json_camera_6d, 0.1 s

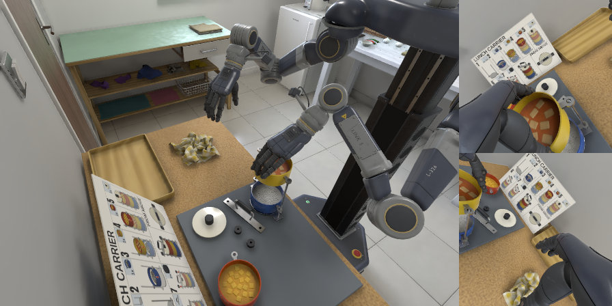R -10 -147 821, -2 73 69, -57 56 -60, 96, tips 15 -12 123, 21 106 124, 4 106 125, -13 107 122, -28 104 102. L 126 29 708, -12 68 72, 87 -28 41, 96, tips 17 12 123, 23 -108 123, 2 -104 127, -15 -100 123, -33 -115 95. Base. Camera 707, 2 -72 -69
{"right": {"position": [-0.010, -0.147, 0.821], "rotation": [0.820, 0.403, -0.406, -0.572, 0.557, -0.602], "gripper": 0.096, "thumb": [0.015, -0.012, 0.123], "index": [0.021, 0.106, 0.124], "middle": [0.004, 0.106, 0.125], "ring": [-0.013, 0.107, 0.122], "little": [-0.028, 0.104, 0.102]}, "left": {"position": [0.126, 0.029, 0.708], "rotation": [-0.478, -0.680, 0.557, 0.870, -0.276, 0.409], "gripper": 0.096, "thumb": [0.017, 0.012, 0.123], "index": [0.023, -0.108, 0.123], "middle": [0.002, -0.104, 0.127], "ring": [-0.015, -0.100, 0.123], "little": [-0.033, -0.115, 0.095]}, "base": [0.000, 0.000, 0.000]}

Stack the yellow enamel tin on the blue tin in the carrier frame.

{"right": {"position": [-0.010, -0.147, 0.821], "rotation": [0.820, 0.404, -0.405, -0.572, 0.557, -0.602], "gripper": 0.096, "thumb": [0.015, -0.012, 0.123], "index": [0.021, 0.106, 0.124], "middle": [0.004, 0.106, 0.125], "ring": [-0.013, 0.107, 0.122], "little": [-0.028, 0.104, 0.102]}, "left": {"position": [0.126, 0.034, 0.712], "rotation": [-0.478, -0.680, 0.557, 0.870, -0.277, 0.408], "gripper": 0.089, "thumb": [0.012, -0.003, 0.125], "index": [0.021, -0.097, 0.127], "middle": [0.003, -0.090, 0.128], "ring": [-0.013, -0.086, 0.124], "little": [-0.033, -0.114, 0.095]}, "base": [0.000, 0.000, 0.000]}
